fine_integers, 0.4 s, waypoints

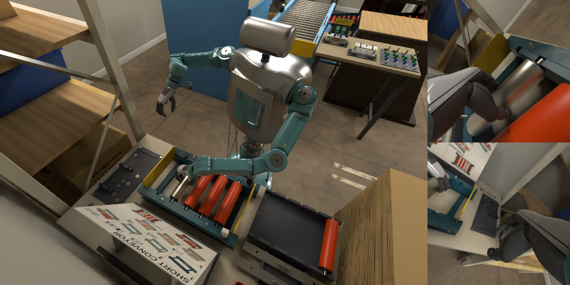R 479 -243 234, -1 0 -100, 100 -1 -1, 34, tips 15 23 124, 21 71 125, 4 72 125. L 597 61 67, 9 3 -100, -37 93 0, 43, tips 15 -17 124, 21 -75 125, 4 -76 125. Base. Camera 831 527 941, -43 -49 -76, -76 65 1
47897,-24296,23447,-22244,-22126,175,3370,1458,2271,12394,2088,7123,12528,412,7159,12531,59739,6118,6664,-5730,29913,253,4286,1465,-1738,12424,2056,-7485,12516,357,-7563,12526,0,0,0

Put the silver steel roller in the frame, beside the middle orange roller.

47858,-24299,23467,-22246,-22127,171,3407,1482,2182,12413,2091,7119,12530,362,7137,12536,59751,6094,6521,-5728,29907,253,4435,1453,-1572,12427,2067,-7642,12519,377,-7716,12527,2,5,2
